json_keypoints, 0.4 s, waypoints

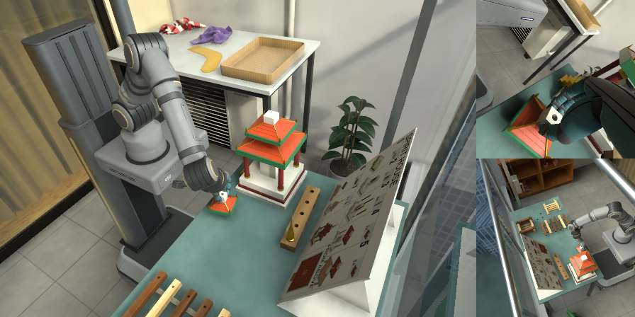R 393 -46 59, -1 0 -100, -21 98 0, 18, tips 13 23 104, 18 54 106, 3 54 105. Camera 784 -498 708, -44 62 -66, 85 52 -8
{"arm": {"points": [394.0, -45.5, 178.9, 397.2, -64.7, 58.9, 389.3, -27.2, 58.8], "thumb": [12.5, 23.2, 104.5], "index": [18.1, 53.8, 105.6], "middle": [3.3, 54.4, 105.4]}}

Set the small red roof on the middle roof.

{"arm": {"points": [394.8, -43.6, 335.6, 396.5, -55.8, 215.6, 391.5, -32.2, 215.5], "thumb": [12.9, 29.1, 102.9], "index": [17.9, 49.1, 104.4], "middle": [3.4, 51.9, 104.8]}}
